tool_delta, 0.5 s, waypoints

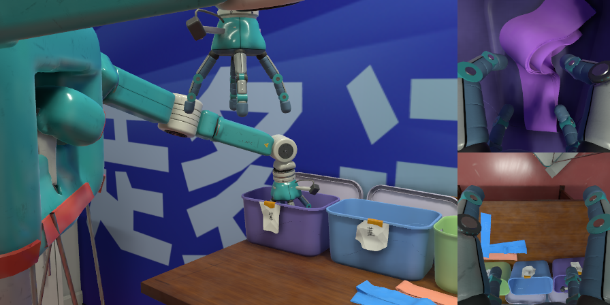R 13 34 684, 0 100 0, -6 0 100, 126, tips 0 -73 123, 72 0 123, 0 72 123, -72 0 123. L 167 384 1214, 13 99 9, 15 7 -99, 78, tips 0 46 123, 45 0 123, 0 -46 123, -47 0 123. Camera 443, 0 15 99, 100 0 0

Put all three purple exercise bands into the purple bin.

R500500500 L503499488500500500511t500506500i506500500m500495500r495500500
